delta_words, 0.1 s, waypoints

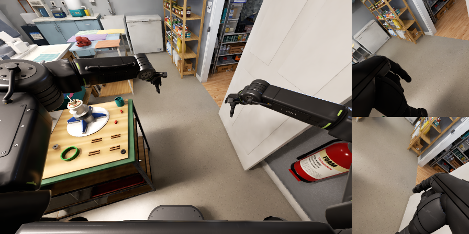R 278 436 442, 0 100 0, 0 0 100, 61, tips 13 -11 103, 12 89 104, 6 37 62, -8 34 56, -18 32 50. L -88 372 535, 12 99 6, -4 7 -100, 32, tips 12 -10 104, 13 -73 105, 5 -36 62, -9 -33 56, -18 -33 50. Base. Head 0 49. Camera 589, 0 75 66, 100 0 0

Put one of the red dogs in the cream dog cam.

R right 0 tipleft 1 close 1t499501500i500499500m500500500r500500500l500500500 L left 19 down 10 away 1 ccw 8 tipright 2 close 11t500491500i500508500m500500501r500500500l500500500 B500500500 E500500
